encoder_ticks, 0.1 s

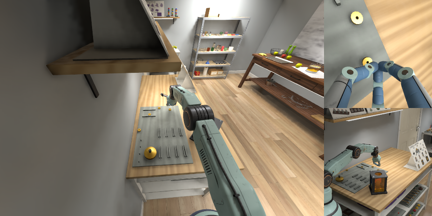R joints -5 67 37 -1 43 60, 812 69 84, 47 4 -88, 51 -82 24, 0, tips 0 -8 147, 7 4 148, -8 4 147. Torso joints 312. Base. Head -5 41. Camera 54 204 712, 75 -6 -66, -8 -100 0
1994,2807,2471,2042,2536,2731,0,0,-8,147,7,4,148,-8,4,147,312,0,0,2048,1997,2519

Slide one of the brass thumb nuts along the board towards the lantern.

1994,2813,2470,2043,2524,2731,0,0,-3,145,1,0,145,-2,0,144,312,0,0,2048,1997,2519
